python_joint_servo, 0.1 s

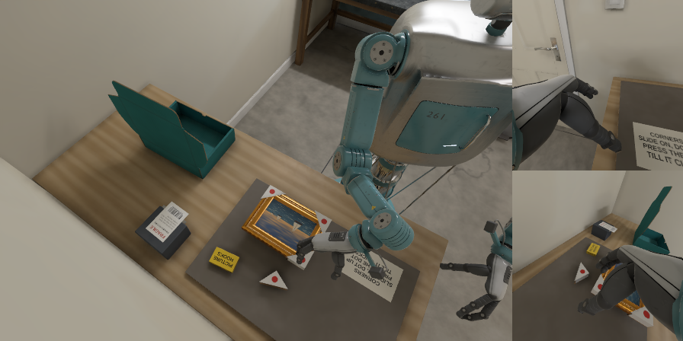R joints 40 2 -10 86 -37 -114 106, 549 -325 160, 40 -10 -91, -32 -95 -3, 77, tips 15 1 125, 21 93 125, 4 93 125. L joints 30 18 -37 100 21 -54 65, 544 29 128, 16 -65 -74, -99 -16 -7, 96, tips 15 13 123, 21 -104 125, 4 -106 125. Torso joints 398. Base. Camera 747 -445 922, -52 -9 -85, -16 99 -1
right.servo_j([0.702, 0.039, -0.176, 1.507, -0.652, -1.986, 1.858])
right.gripper.move(0.077)
right.move_thumb(0.015, 0.001, 0.125)
right.move_index(0.021, 0.093, 0.125)
right.move_middle(0.004, 0.093, 0.125)
left.servo_j([0.528, 0.308, -0.642, 1.737, 0.360, -0.939, 1.126])
left.gripper.move(0.096)
left.move_thumb(0.015, 0.013, 0.123)
left.move_index(0.021, -0.104, 0.125)
left.move_middle(0.004, -0.106, 0.125)
torso.move(0.398)
base.move(0.000, 0.000, 0.000)

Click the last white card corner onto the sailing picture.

right.servo_j([0.776, 0.068, -0.092, 1.252, -0.670, -1.893, 1.984])
right.gripper.move(0.078)
left.servo_j([0.528, 0.308, -0.642, 1.736, 0.361, -0.939, 1.125])
left.move_index(0.021, -0.105, 0.124)
